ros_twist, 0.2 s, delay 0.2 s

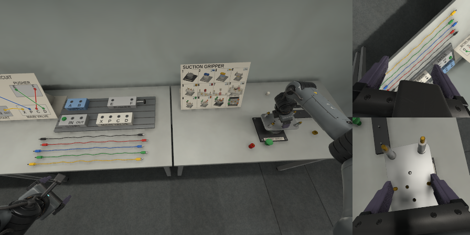R 466 -686 135, -9 -49 -87, -98 18 0, 79. L 347 424 243, 41 24 -88, 73 49 47, 94. Base. Camera 224 -14 850, 47 -11 -87, -22 -98 0

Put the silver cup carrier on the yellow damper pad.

right_twist: {linear: {x: 0.000, y: 0.000, z: -0.014}, angular: {x: 0.00, y: 0.00, z: 0.00}}
right_gripper: {position: 0.069}
left_twist: {linear: {x: 0.000, y: 0.000, z: 0.000}, angular: {x: 0.00, y: 0.00, z: 0.00}}
left_gripper: {position: 0.094}
cmd_vel: {linear: {x: 0.000, y: 0.000}, angular: {z: 0.00}}
